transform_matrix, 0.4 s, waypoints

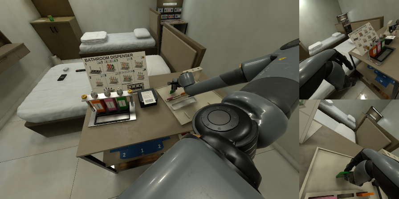R 447 -541 48, 8 -1 -100, 76 -65 7, 0, tips 15 38 123, 24 53 125, 6 45 64, -14 43 56. L 617 356 304, -16 -30 -94, -68 72 -12, 12, tips 17 -26 124, 25 -67 125, 6 -44 75, -13 -40 66. Base. Head -38 48. Camera 112 -48 566, 53 -41 -74, -62 -79 0
right matrix: 0.647 0.758 0.078 0.447 0.761 -0.649 -0.010 -0.541 0.043 0.066 -0.997 0.048; gripper: 0.000; thumb: 0.015 0.038 0.123; index: 0.024 0.053 0.125; middle: 0.006 0.045 0.064; ring: -0.014 0.043 0.056
left matrix: -0.714 -0.682 -0.161 0.617 -0.621 0.722 -0.304 0.356 0.323 -0.117 -0.939 0.304; gripper: 0.012; thumb: 0.017 -0.026 0.124; index: 0.025 -0.067 0.125; middle: 0.006 -0.044 0.075; ring: -0.013 -0.040 0.066
base: 0.000 0.000 0.000
head: -0.662 0.837

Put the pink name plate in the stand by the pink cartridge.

right matrix: 0.646 0.757 0.096 0.447 0.761 -0.649 -0.008 -0.540 0.056 0.078 -0.995 0.040; thumb: 0.018 0.051 0.119; index: 0.023 0.041 0.120; middle: 0.006 0.044 0.064; ring: -0.013 0.043 0.056
left matrix: -0.714 -0.682 -0.161 0.617 -0.622 0.722 -0.303 0.356 0.323 -0.116 -0.939 0.304; index: 0.026 -0.066 0.125; middle: 0.006 -0.043 0.075
